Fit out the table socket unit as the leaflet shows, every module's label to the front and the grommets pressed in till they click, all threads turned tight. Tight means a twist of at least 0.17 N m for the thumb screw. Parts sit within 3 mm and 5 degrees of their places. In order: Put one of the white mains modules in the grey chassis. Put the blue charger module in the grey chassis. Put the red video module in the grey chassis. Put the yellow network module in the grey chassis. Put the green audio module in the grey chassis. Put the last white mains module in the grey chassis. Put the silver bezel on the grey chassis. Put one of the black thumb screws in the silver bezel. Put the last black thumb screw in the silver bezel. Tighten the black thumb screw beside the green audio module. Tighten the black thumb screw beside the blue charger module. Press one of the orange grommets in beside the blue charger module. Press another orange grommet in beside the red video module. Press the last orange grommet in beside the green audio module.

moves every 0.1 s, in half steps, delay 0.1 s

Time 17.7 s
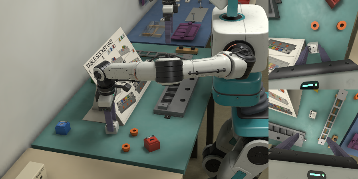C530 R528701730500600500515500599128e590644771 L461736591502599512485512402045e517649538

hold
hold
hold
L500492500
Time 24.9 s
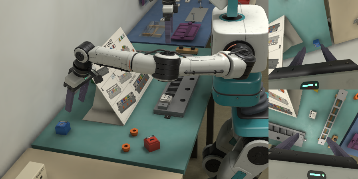C530 R528701730500600500515500599128e590644771 L424709590468592521451503413072e515648543

L427562524501466513500
L455560517501478509500
L479548511500490506500
L493532508499496504500
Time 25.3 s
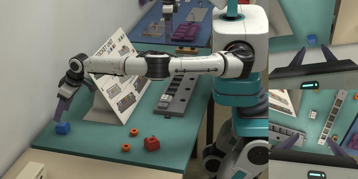C530 R528701730500600500515500599128e590644771 L410722593458590514472501404072e508654555

L500518506
L500508504
hold
L500502500
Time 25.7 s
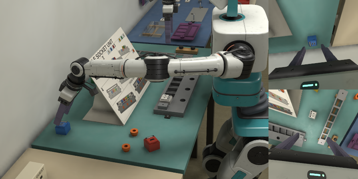C530 R528701730500600500515500599128e590644771 L410725594456589512473500404072e508656556

hold
hold
hold
L501510503
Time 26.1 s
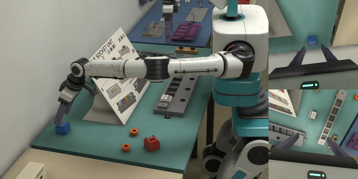C530 R528701730500600500515500599128e590644771 L410726594456589513473500404072e508656556

L501522503
L501536503500502500500
L503542503
L501536503
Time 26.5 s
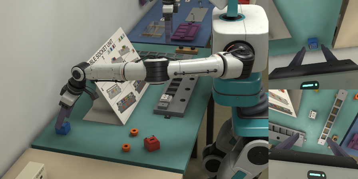C530 R528701730500600500515500599128e590644771 L410731594457589513472500404072e507658556

L500524500500500500460
L500510500500500500460
L500502500500500500460
hold
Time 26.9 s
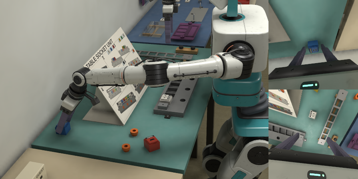C530 R528701730500600500515500599128e590644771 L410736595457589513472500404061e507661557

L500500500500500500460
L502500501500500500490
L500500500500500500490
L500500500500500500490
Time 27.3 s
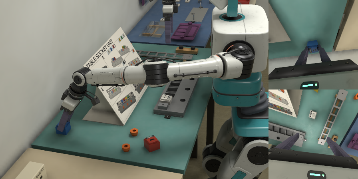C530 R528701730500600500515500599128e590644771 L410736595456589513472500404044e507661557

hold
hold
hold
hold
